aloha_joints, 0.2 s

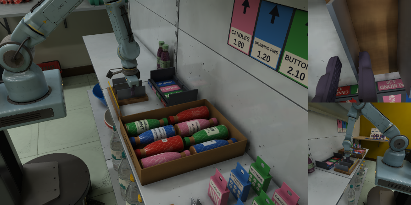R joints 4 45 5 122 -21 15 14, 482 -2 63, 0 0 -100, 3 100 0, 24. Torso joints 434. Camera 232 -980 641, 29 79 -54, 94 -35 -1
[0.077, 0.794, 0.091, 2.137, -0.366, 0.255, 0.253, 0.33, 0.434]

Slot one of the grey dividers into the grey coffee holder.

[0.073, 0.814, 0.081, 2.134, -0.364, 0.233, 0.258, 0.33, 0.434]
